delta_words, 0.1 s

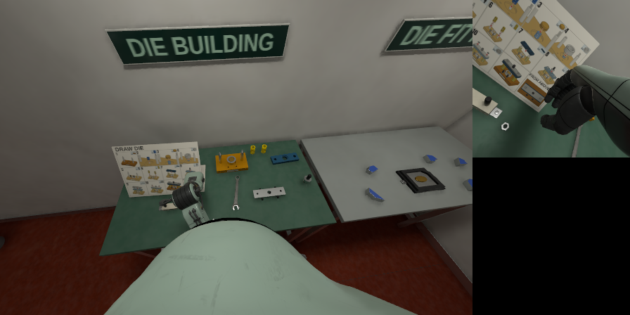R -199 711 351, 1 100 6, -14 -6 99, 27, tips 20 33 149, 31 79 150, 8 79 150, -14 48 80. Base. Head -6 52. Camera 846, 0 79 61, 100 0 0

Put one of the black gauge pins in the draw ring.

R left 46 down 11 near 25 tipaway 0 close 1t500500500i500500500m500499500r500500500
